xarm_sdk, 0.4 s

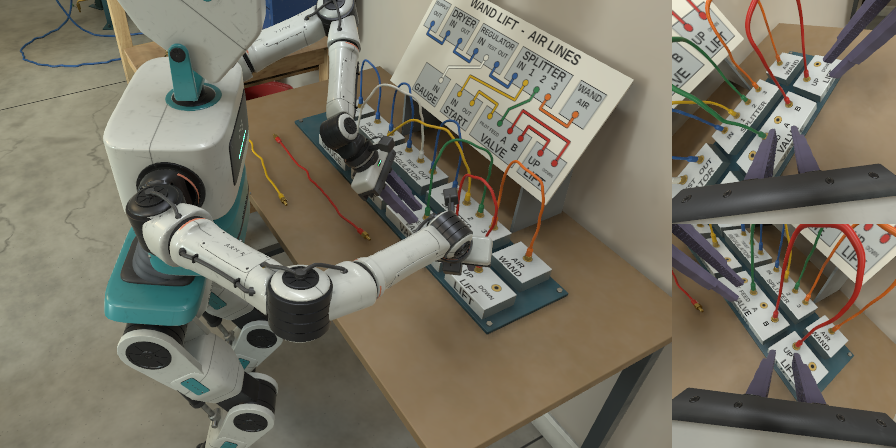R 586 -109 902, 26 54 -80, 95 -27 13, 31. L 501 49 902, 65 -7 -76, -31 -94 -17, 27. Base. Camera 344 -983 1783, -1 75 -67, 100 2 0
right.set_servo_cartesian([585.6, -108.9, 901.9, 170.7, -35.8, 79.8])
right.set_gripper_position(205)
left.set_servo_cartesian([501.2, 49.3, 901.6, -167.2, -38.8, -26.1])
left.set_gripper_position(179)
base.move(0.0, 0.0, 0.0)

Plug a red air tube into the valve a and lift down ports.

right.set_servo_cartesian([585.6, -107.9, 901.9, 170.7, -35.8, 79.9])
left.set_servo_cartesian([501.2, 49.4, 901.4, -167.2, -38.8, -26.1])
base.move(-0.2, 0.0, 0.1)
